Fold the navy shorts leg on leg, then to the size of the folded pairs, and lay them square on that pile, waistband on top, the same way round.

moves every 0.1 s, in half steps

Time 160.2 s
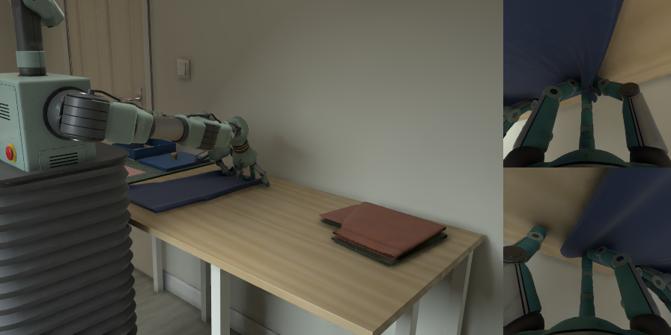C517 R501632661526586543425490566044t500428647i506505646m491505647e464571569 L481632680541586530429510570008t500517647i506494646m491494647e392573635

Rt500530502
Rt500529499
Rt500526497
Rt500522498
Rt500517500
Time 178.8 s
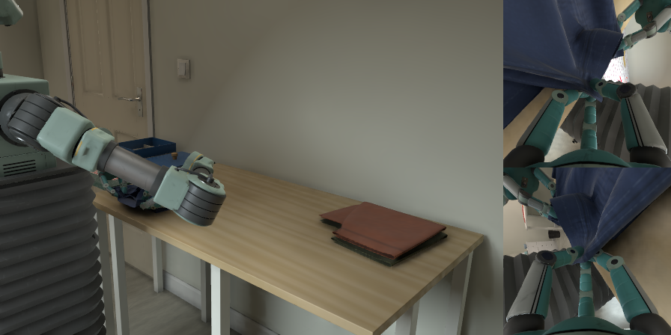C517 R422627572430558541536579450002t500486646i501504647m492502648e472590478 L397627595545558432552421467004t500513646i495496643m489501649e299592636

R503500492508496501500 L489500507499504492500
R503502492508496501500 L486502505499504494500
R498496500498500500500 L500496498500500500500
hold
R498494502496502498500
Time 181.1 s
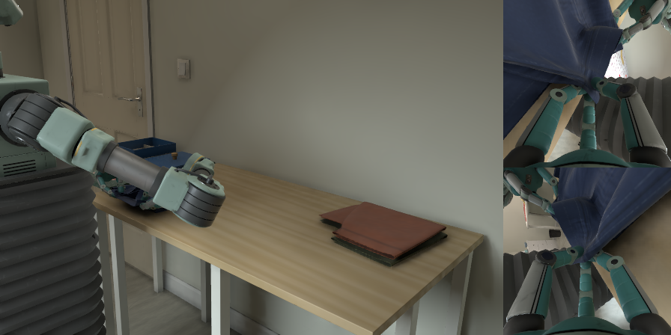C517 R422627572429557541536580452002t500486646i501504647m492502648e471591478 L394628598548553430544417466004t500516648i501495646m490499650e295593635

L487500507502502496500t500493497
L489498507
L489498507500500496500i497506497
L489498509500500496500
L487500509500500496500
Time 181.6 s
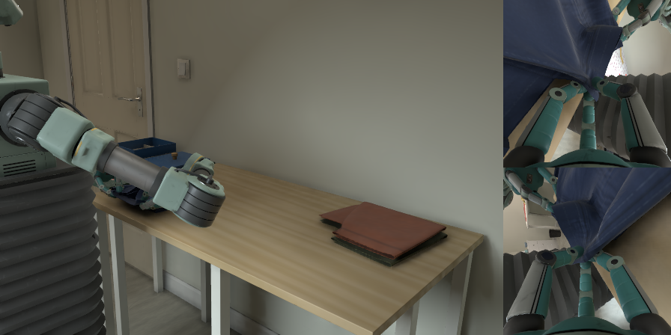C517 R422627572429557541536580452002t500486646i501504647m492502648e471591478 L392628599549552430541415466004t500517648i503495647m492499649e293593635

L487500507500502496500
L487500507
L487500507500502496500
L489500507
hold
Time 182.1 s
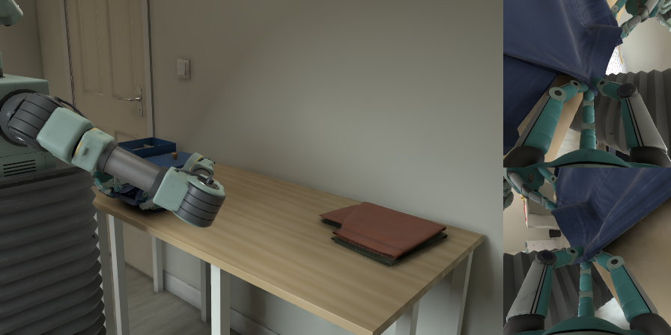C517 R422627572429557541536580452002t500486646i501504647m492502648e471591478 L390629601550550429539414466004t500517648i504496647m493499649e291593634

hold
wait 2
L500496498t500488495i490507494m514505492
L502496496t500483492i484511489m521509487
L504496496t500480490i480513485m524511483
hold
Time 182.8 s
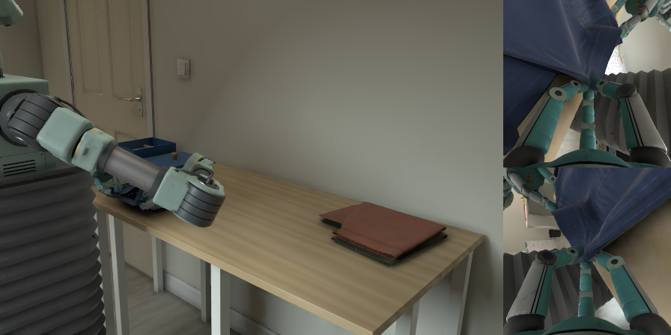C517 R422627572429557541536580452002t500486646i501504647m492502648e471591478 L390629600550550429538414466002t500516648i503496647m494499649e291593634

L500498498
Lt500481490
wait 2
Rt500522487i473481474m534483471
Rt500517491i479485482m527487480
Rt500512494i484487487m522490485
Rt500510495i488489490m519492488
R502498496t500508496i490491492m517493490
R503498494502500500500t500507498i491492494m515495492 Lm524511483
R505498491504500500500t500506498i492493495m513495493
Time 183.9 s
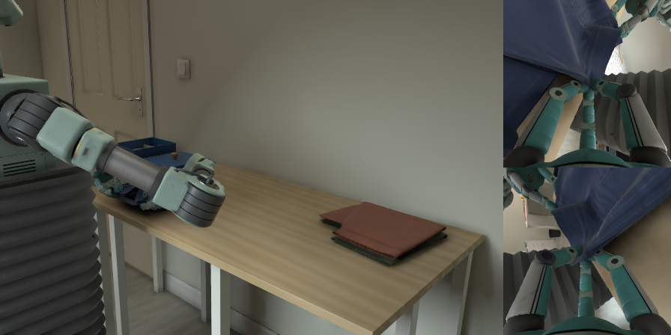C517 R422627571429557541536580452003t500484647i503504647m492502649e472591477 L390629600550550429538414466002t500515648i503496647m494499649e291593634

R505498489t500506498i493494495m512496494
R505498489504498502500i493494495
R505500489504498502500
R507500489504498502500t500506498i493495496m511497495
R507500489506498499500i493495496
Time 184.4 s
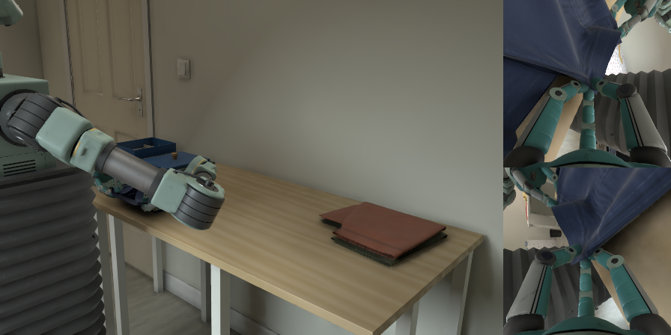C517 R423628570428555542536582455004t500482648i504503648m492501649e471591475 L390629600550550429538414466002t500515648i503496647m494499649e291593634

R509500489
R507500489504500500500
R507500489504500502500
R507500489504498502500
R507500489506498501500
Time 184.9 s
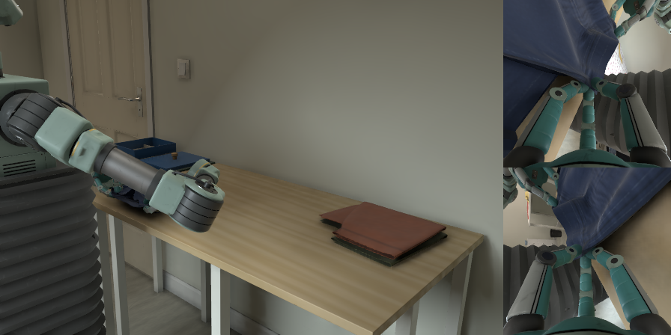C517 R425628568428553544537583459003t500483648i505503648m493501648e471591472 L390629600550550429538414466002t500515648i503496647m494499649e291593634

R507498489
R505498489504500500500
R507498489504498500500
R505500491
R503500494
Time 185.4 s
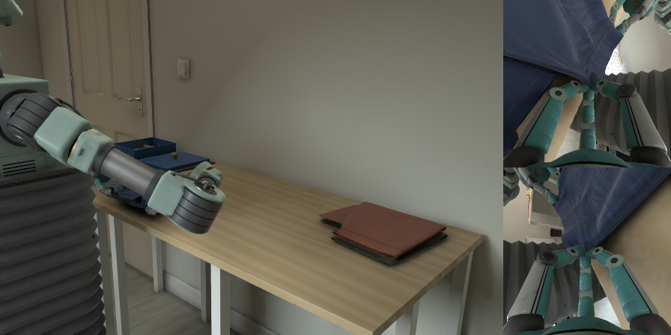C517 R427628566427552544537585462001t500486647i505502648m493500648e470591470 L390629600550550429538414466002t500515648i503496647m494499649e291593634

R500498496502500502500
hold
hold
hold
Rt500502498i494497496m507499496 Lt500483491i484511487m521509485
Rt500498499i502502498m499504498 Lt500492494i496504494m508502492
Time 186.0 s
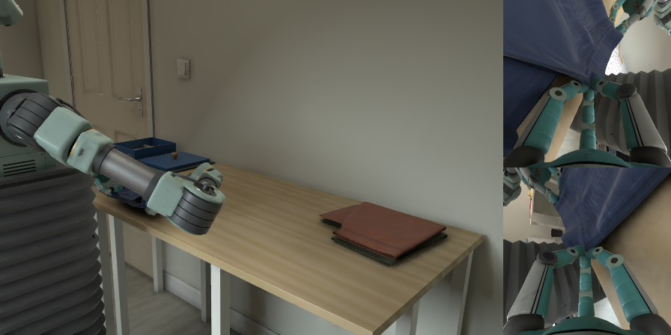C517 R427628566427551545536585462001t500486646i505502648m494500648e470592469 L390629600550550429539414466002t500515648i503496647m493499648e291593634

Rt500493500i511507499m490509499 Lt500503498i511496499m493493497
Rt500491501i514509499m487511499 Lt500507499i516493500m487490499
Lt500508500i517493501m486490500
hold
Lt500502500i505498501m496498500
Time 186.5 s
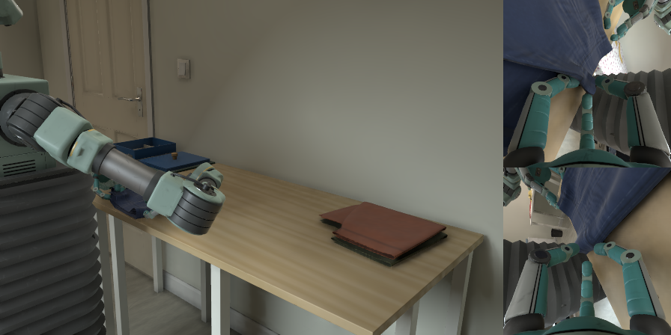C517 R427628566427551545536585462028t500478647i519510647m481511646e470592469 L390629600550550429538414466030t500523646i520489646m480488646e291593634

Ri501501500 Li501500501
L498498500
R500498498 Lt500499500i499500500
R502498496 L496498502i499500500m501500500
L494498503
R503498494 L492496503
R505496491 L490496503
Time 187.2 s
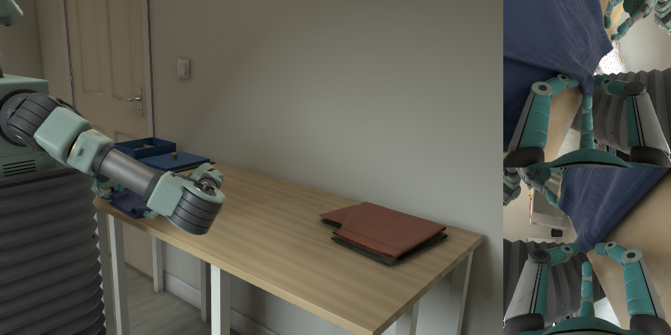C517 R427628566427551545536585462029t500478647i519511647m480511647e470591469 L389629601550550429539414466029t500522646i520488647m481488646e290593634

R509496489 L486492505
R513494487 L483492510
R516492482 L477488512
R518490480 L473488515
R518488482496502500500 L475486515500498502500
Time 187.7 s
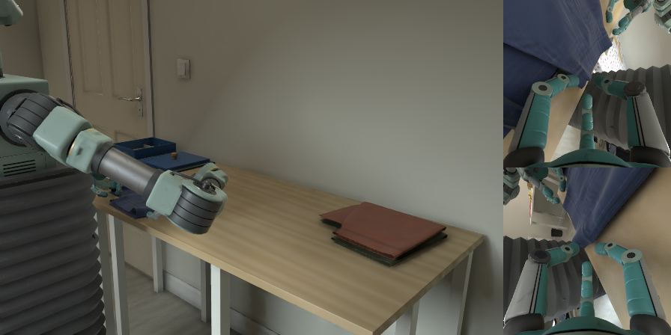C517 R430628563427551545536585462029t500478647i519511647m480511647e471590466 L386627604550550429539414466029t500522646i520488647m481489646e287591634

R513484489492506499500 L485482512503496506500
R512478495486508499500 L491478509503494510500
R508474497484510500500 L495474507503494512500
R510472499482512500500 L495474507503494514500
R510470499480512498500 L495472509504492516500
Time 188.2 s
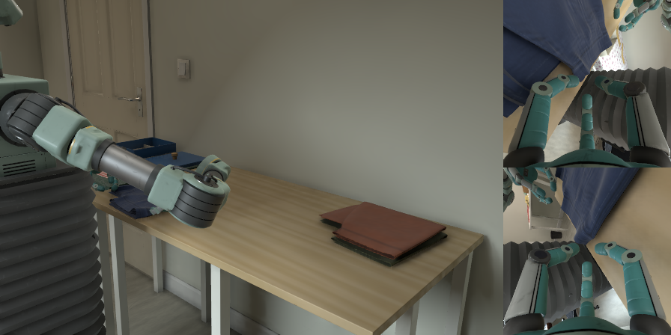C517 R433624561430556544534581452029t500478647i519511647m480511647e472586465 L383623606549555432546418466029t500522646i520488647m481489646e285586636

R510468501478514498500 L497468510504492518500
R510464503476514498500 L497466512504490518500
R510464503476516498500 L499466512504490520500
R511466505474516499500 L499468512504490520500
R513470507472518499500 L499470514504490522500
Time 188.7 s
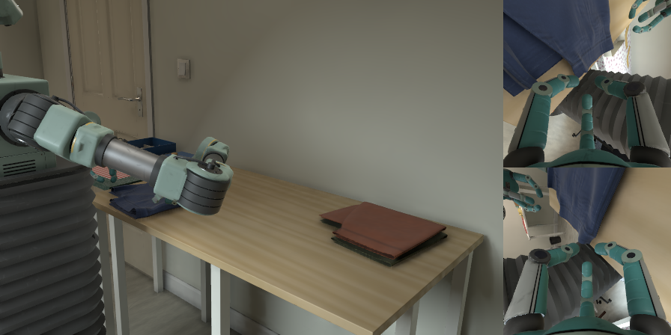C517 R436617562435564541528570434029t500478647i519511647m480511647e475579467 L383617609545564438559426468029t500522646i520488647m481489646e286581639

R513472509472518499500 L501472514502490522500
R513476511472518499500 L505476514504488524500
R511482511472520499500 L507482513504486524500
R512488515472524497500 L511488513506482523500
R512492517473528495500 L511494513508478523500
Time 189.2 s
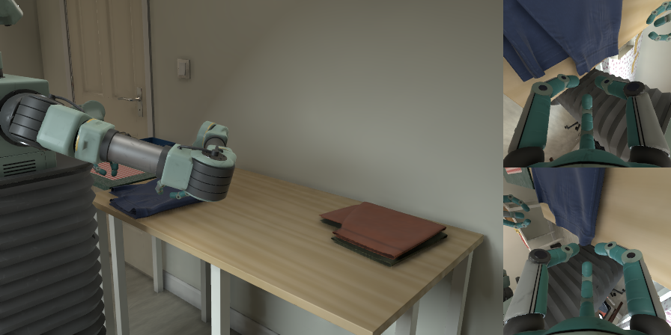C517 R440613565441573535517553417029t500478647i519511647m480511647e477574474 L384613613539573444575439472029t500522646i520488647m481489646e291576642

R510494519475530493500 L513494513510476523500
R510496519475532493500 L515496512510474523500
R510496523475534491500 L518496514510472523500
R511496527475534491500 L520496516510472523500
R509496529475534491500 L522496518510472523500
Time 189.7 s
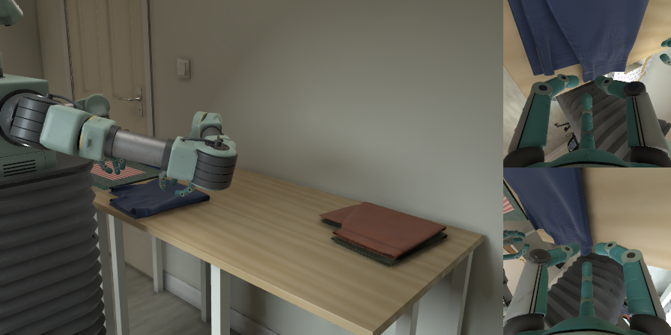C517 R443613570455583532497535406029t500478647i519511647m480511647e479571481 L388613617534584457589456485029t500522646i520488647m481489646e298572644

R509496533477536490500 L522496520510472523500
R508496535477536490500 L524496522510472523500
R506496538477534490500 L526496521511472525500
R506496540475534491500 L528496521511472525500
R506496542475532491500 L528496521510472523500
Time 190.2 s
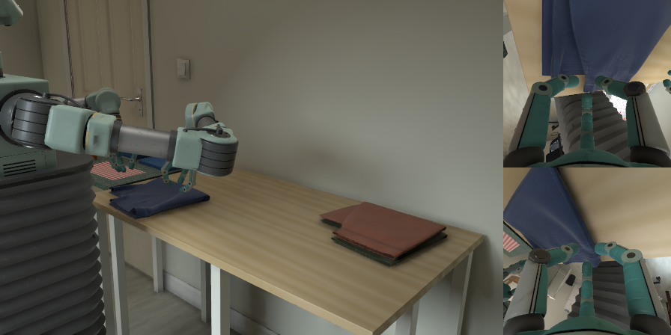C517 R445613578469591526474518405029t500478647i519511647m480511647e479567494 L393613622526592471597474502029t500522646i520488647m481489646e309568646

R504498542477532492500 L529496523510472523500
R503496544477532492500 L531496523510474521500
R503496544479532492500 L533496523510474521500
R503496544479530490500 L533496523510476521500
R503498544479528492500 L533496523510476521500
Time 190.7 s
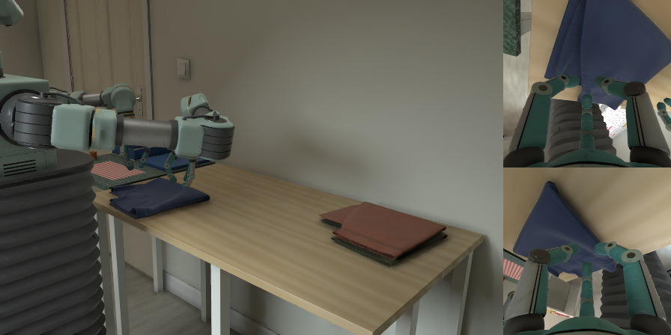C517 R447613588479597516451504413029t500478647i519511647m480511647e476562510 L400613628514597482597490521029t500522646i520488647m481489646e322563646

R501496546479528492500 L533496523508478519500
R503496544481528492500 L532498521508478519500
R501496544483526492500 L532496521508478517500
R500498542483524494500 L532496519508480517500
R500498540483522494500 L530496519508482515500
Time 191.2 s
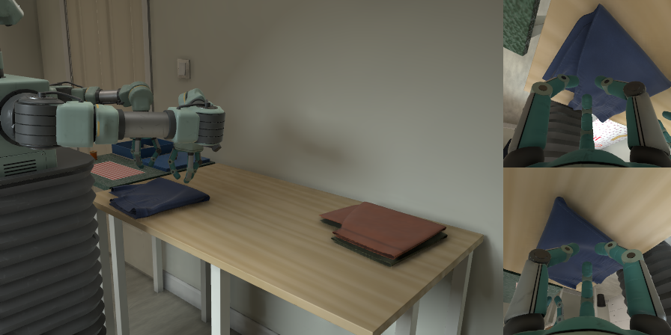C517 R448613598487599504434494425029t500478647i519511647m480511647e470557526 L407613634502599489593502537029t500522646i520488647m481489646e336557643

R500498538485522493500 L528498517508482515500
R500496536487520493500 L528498517507484513500
R500496534487518495500 L526498515507484511500
R499498532487516495500 L524496514505486512500
R498498524492512497500 L517498508505490510500
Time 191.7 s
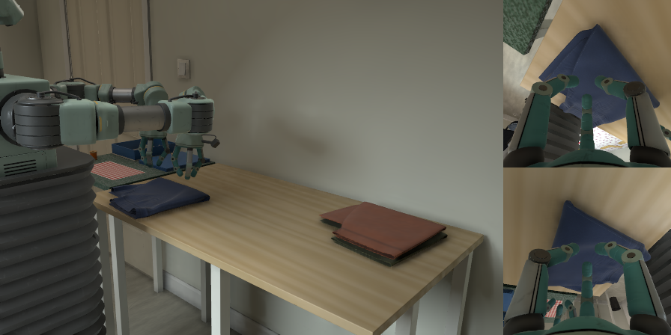C517 R448613606490599494424489436029t500478647i519511647m480511647e461553539 L413613638493600493587510549029t500522646i520488647m481489646e347554640

L510496503
hold
hold
R500496496500500500500
hold
